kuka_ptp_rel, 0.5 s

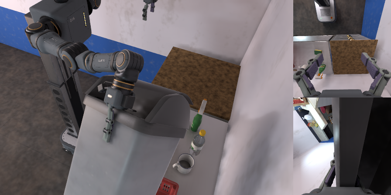R joints 94 18 27 -43 -98 -8, 649 -561 593, 4 -71 -71, 44 65 -62, 3. L joints 3 139 116 137 -73 17, 406 333 497, 0 0 -100, 0 100 0, 106. Torso joints 931. Camera 860 -840 1161, -22 62 -75, 92 39 5

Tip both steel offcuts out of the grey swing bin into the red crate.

R: PTP_REL {A1 -7.47, A2 -0.08, A3 1.62, A4 -11.57, A5 12.58, A6 -3.90}
R: GRIP(0.0)
L: PTP_REL {A1 -0.31, A2 0.37, A3 -0.18, A4 0.30, A5 0.23, A6 -0.22}
